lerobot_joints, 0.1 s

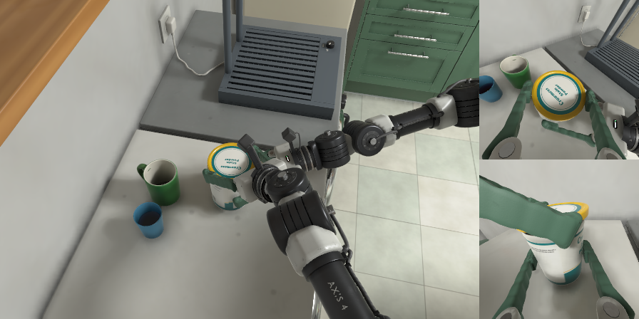R joints 53 48 -43 95 -1 -8 -128, 741 -290 56, 88 43 -23, 44 -90 0, 95. L joints 102 -15 -78 50 -31 -27 -100, 742 -284 137, 57 -59 -58, -72 -70 1, 111. Torso joints 433. Camera 613 241 865, 13 -59 -80, -98 -21 0
{"right_j1.pos": 52.8, "right_j2.pos": 47.6, "right_j3.pos": -43.4, "right_j4.pos": 94.6, "right_j5.pos": -1.2, "right_j6.pos": -8.2, "right_j7.pos": -128.3, "right_grip.pos": 77, "left_j1.pos": 102.0, "left_j2.pos": -14.8, "left_j3.pos": -77.7, "left_j4.pos": 50.1, "left_j5.pos": -30.9, "left_j6.pos": -26.9, "left_j7.pos": -100.3, "left_grip.pos": 90, "t1.pos": 432.6}

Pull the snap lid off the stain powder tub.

{"right_j1.pos": 53.0, "right_j2.pos": 47.4, "right_j3.pos": -43.7, "right_j4.pos": 94.2, "right_j5.pos": -1.7, "right_j6.pos": -8.6, "right_j7.pos": -128.3, "right_grip.pos": 69, "left_j1.pos": 103.1, "left_j2.pos": -14.9, "left_j3.pos": -76.8, "left_j4.pos": 50.3, "left_j5.pos": -32.5, "left_j6.pos": -26.8, "left_j7.pos": -99.8, "left_grip.pos": 82, "t1.pos": 432.4}
